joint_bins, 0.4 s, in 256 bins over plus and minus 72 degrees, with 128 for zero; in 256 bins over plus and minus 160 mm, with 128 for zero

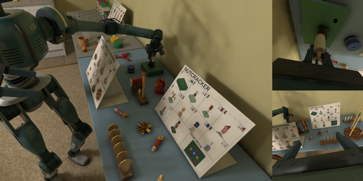R joints 32 34 8 142 -100 92 2, 378 -152 1155, 55 72 -41, 81 -58 6, 110. L joints 59 64 -60 43 -121 91 -65, 383 697 864, -30 27 -92, -67 -75 0, 23. Torso joints 397. Base. Camera 876 -372 1474, -39 68 -62, 86 50 0

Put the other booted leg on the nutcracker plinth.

128 128 127 128 128 128 128 255 127 127 128 126 128 126 128 23 128 128 128 128
